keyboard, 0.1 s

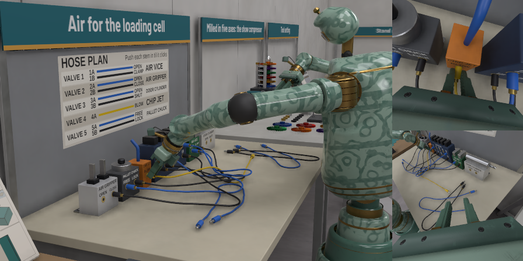R 385 264 2215, -65 64 -40, -52 1 85, 28. L -154 479 1609, -52 82 22, 39 0 92, 14. Base. Camera 532, 0 20 98, 100 0 0

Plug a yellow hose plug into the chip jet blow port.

L> z14
